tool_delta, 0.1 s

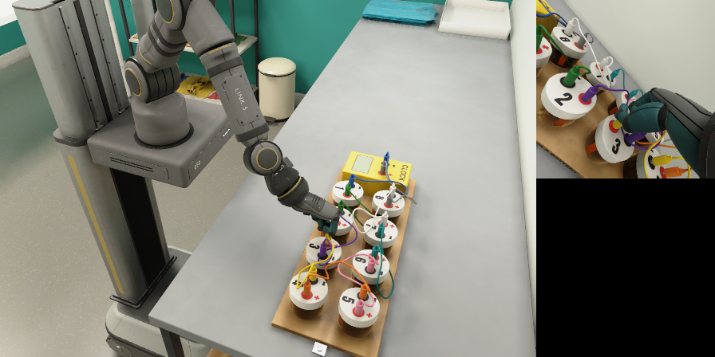R 111 635 592, 13 99 -5, 92 -14 -38, 0, tips 29 55 86, 18 35 54, 5 34 54. Base. Camera 730, -1 63 78, 100 1 0

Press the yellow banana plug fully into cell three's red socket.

R502498524500500500500t500501500i500500500m499500500 B500500500
